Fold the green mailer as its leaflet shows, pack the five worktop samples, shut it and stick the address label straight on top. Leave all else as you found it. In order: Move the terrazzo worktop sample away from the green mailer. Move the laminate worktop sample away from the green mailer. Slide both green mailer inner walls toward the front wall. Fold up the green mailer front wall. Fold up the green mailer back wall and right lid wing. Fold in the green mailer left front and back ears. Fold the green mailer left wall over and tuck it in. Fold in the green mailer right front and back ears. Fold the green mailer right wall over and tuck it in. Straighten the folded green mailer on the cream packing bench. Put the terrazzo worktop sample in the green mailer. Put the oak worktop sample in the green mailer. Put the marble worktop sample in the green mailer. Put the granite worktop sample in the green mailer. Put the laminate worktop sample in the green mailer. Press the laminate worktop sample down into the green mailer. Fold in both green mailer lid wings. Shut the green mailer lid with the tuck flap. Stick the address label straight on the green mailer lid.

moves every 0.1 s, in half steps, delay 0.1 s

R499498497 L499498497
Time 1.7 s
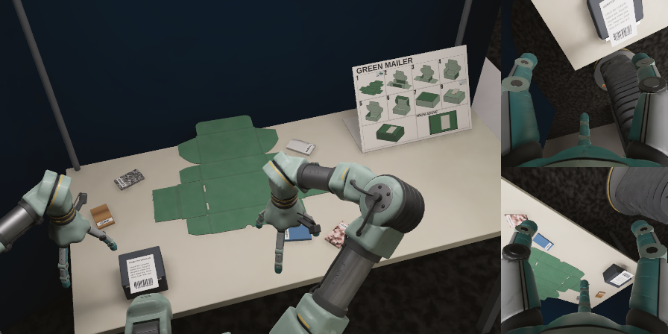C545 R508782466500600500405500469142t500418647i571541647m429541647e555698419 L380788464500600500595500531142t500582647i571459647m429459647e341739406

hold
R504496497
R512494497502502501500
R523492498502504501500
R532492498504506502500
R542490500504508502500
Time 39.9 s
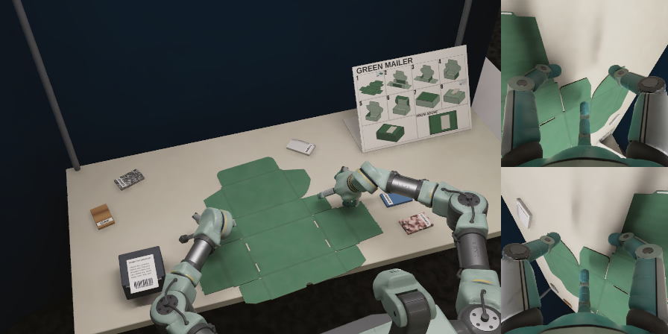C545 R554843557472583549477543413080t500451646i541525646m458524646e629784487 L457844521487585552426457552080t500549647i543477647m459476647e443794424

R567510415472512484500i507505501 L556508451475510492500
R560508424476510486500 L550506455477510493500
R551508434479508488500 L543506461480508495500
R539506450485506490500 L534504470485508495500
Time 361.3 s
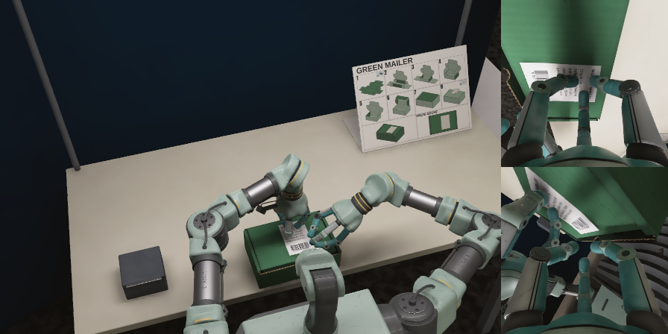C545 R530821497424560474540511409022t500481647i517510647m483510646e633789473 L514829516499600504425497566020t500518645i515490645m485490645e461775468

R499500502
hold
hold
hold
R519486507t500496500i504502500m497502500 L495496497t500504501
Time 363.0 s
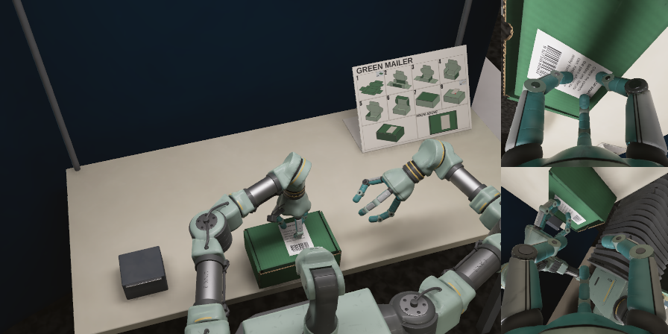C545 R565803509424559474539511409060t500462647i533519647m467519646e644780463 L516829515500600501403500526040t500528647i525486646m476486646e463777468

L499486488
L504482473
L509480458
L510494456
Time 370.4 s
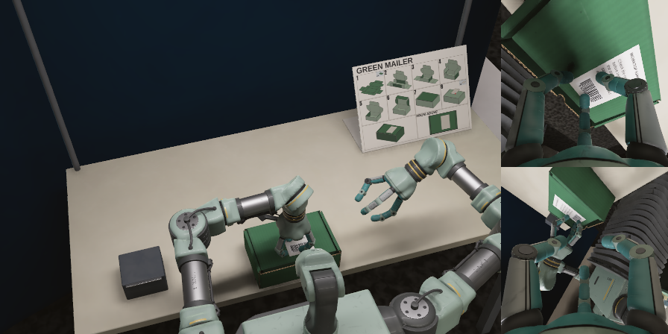C545 R566803509424560474540511409060t500462647i533519647m467519646e644779463 L514829498498600506475493597039t500528647i525487646m477487646e451773467

L504482500i499499501
L519478502m496498502
L533480505
L531496504m500500499
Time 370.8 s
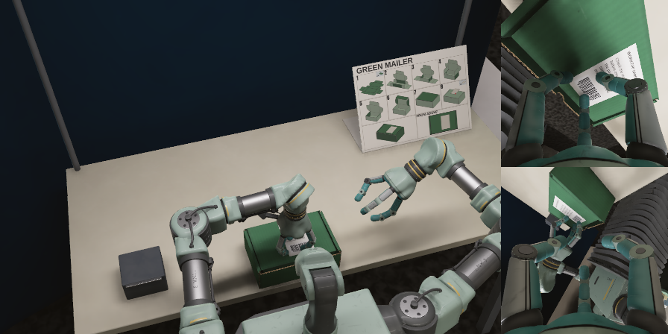C545 R566804509424560474540511409060t500462647i533519647m467519646e644779463 L516827499498600506475493597041t500528647i524486647m475485647e453771467

L521510503m501501499
L509522500
L503524499
L499518497
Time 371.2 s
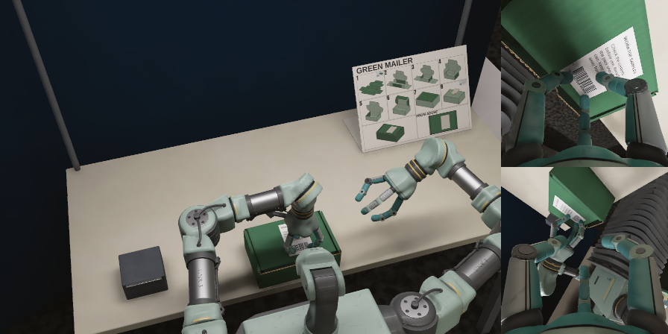C545 R566803509424560474540511409060t500462647i533519647m467519646e644779463 L520829499498600507475493597040t500528647i524486646m475486646e456772467

hold
hold
Li500499501m501499501
hold
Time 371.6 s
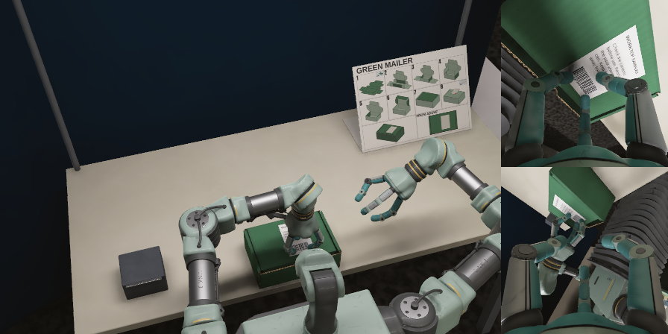C545 R566803509424560474540511409060t500462647i533519647m467519646e644779463 L520829499498600506475493597040t500528647i525487646m475487646e457772467

hold
L496502498i500499502m501499502
L496492498m500498502e500504500
L496482498i499498502
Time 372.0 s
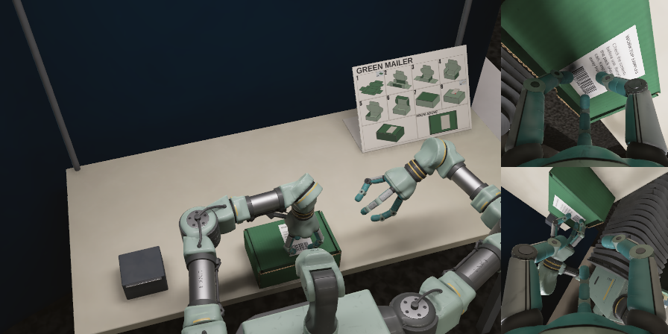C545 R566803509424560474540511409060t500462647i533519647m467519646e644779463 L520829499498600506475494597040t500528647i525486647m476486647e457772467

L497476496
L500476496i500500499
Li500501499m500501499
hold
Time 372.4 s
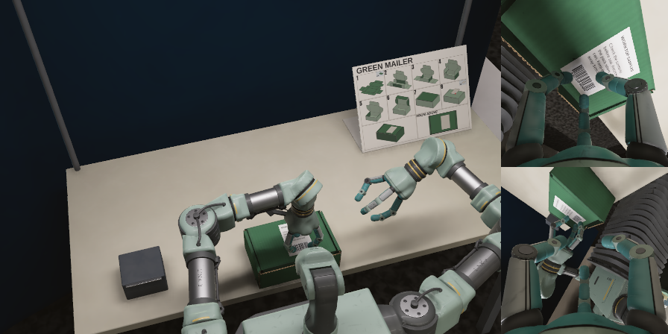C545 R566803509424560474540511409060t500462647i533519647m467519646e644779463 L520826499498600507475493597041t500528647i524486647m476485647e456771467

hold
hold
hold
L497472496t500504500i503498500m497498500
L491448496t500512500i511494500m490494500
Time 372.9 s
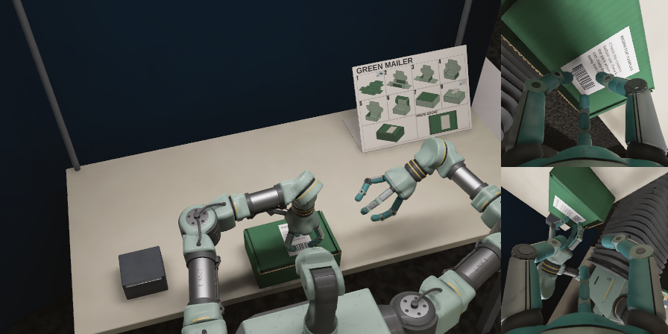C545 R566803509424560474540511409060t500462647i533519647m467519646e644779463 L520825499498600507475493597041t500529647i525485647m475485647e457770467

L467430491t500520500i517490500m483490500
L436430481498500499500
L406440473
L390450470496500498500
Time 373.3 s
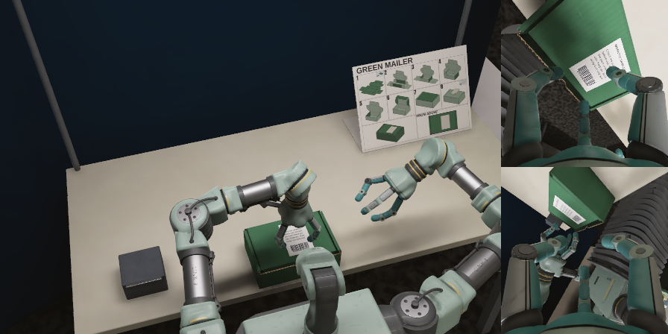C545 R566803509424560474540511409060t500462647i533519647m467519646e644779463 L511814497498600506475493597078t500548647i540476647m460476647e448762465

L382456468495500497500
L380458468
L381458466494500499500
L381460466e406480447
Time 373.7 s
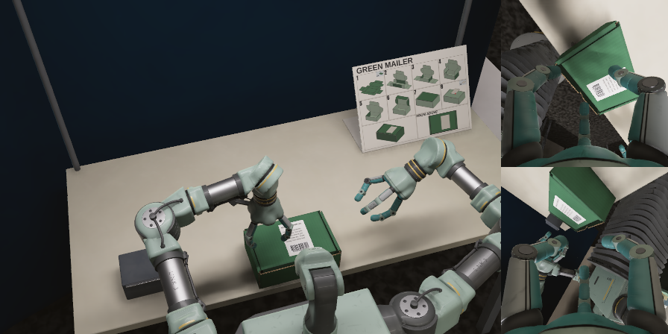C545 R566803509424560474540511409060t500462647i533519647m467519646e644779463 L491807492500600504475496597080t500548647i541476647m458476647e430758458

L383460467496500500500e413484445
L388462469496500500500
L405466472496500500500
L424474477496500500500
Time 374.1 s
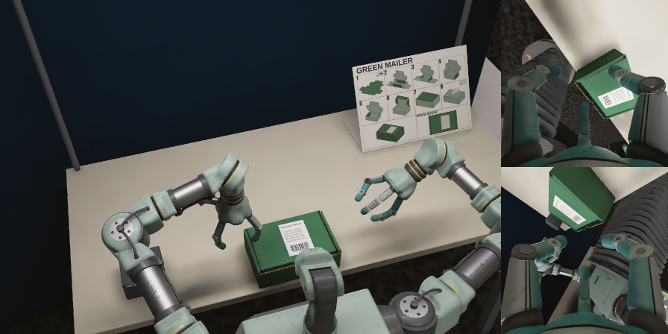C545 R566803509424560474540511409060t500462647i533519647m467519646e644779463 L472801487500600501475499597080t500548647i541476647m458476647e415755448

L454484485
hold
L493496497
hold
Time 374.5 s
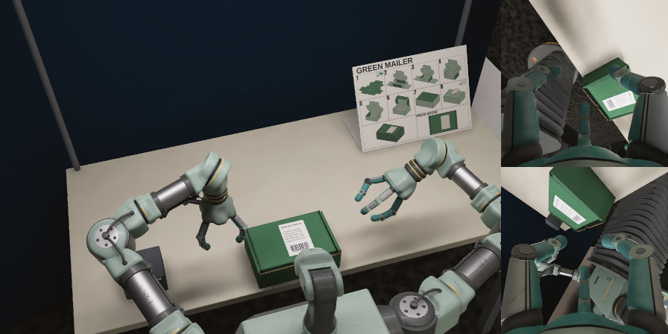C545 R566803509424560474540511409060t500462647i533519647m467519646e644779463 L467799486500600500475500597080t500548647i541476647m458476647e411753444

hold
hold
hold
hold
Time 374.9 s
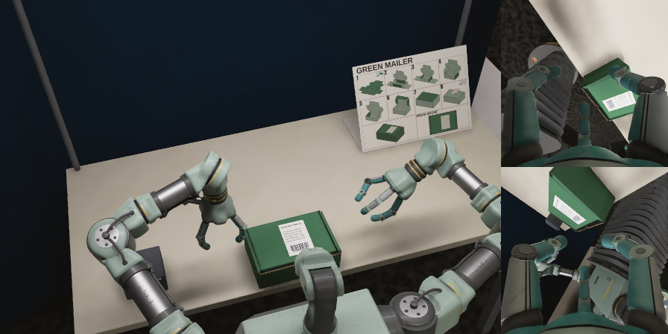C545 R566803509424560474540511409060t500462647i533519647m467519646e644779463 L466799486500600500475500597080t500548647i541476647m458476647e411753444

hold
hold
hold
hold
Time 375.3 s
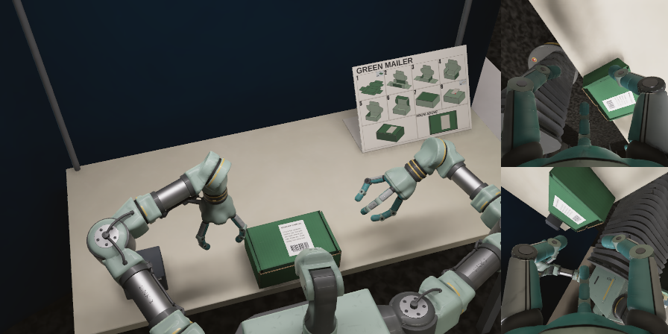C545 R566803509424560474540511409060t500462647i533519647m467519646e644779463 L466799486500600500475500597080t500548647i541476647m458476647e411753444

done
